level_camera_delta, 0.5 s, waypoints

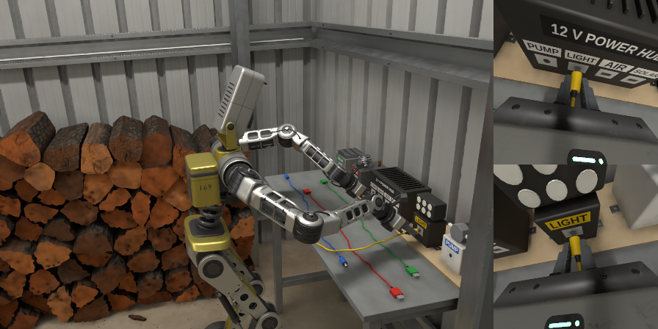R 557 815 1427, 76 63 17, 21 0 -98, 18. L 492 815 1715, 76 63 17, 22 0 -98, 18. Base. Camera 882, -2 35 94, 100 5 0

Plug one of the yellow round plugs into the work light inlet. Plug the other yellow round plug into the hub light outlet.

R526499506500499500482 L526500506499500500482 B499500500
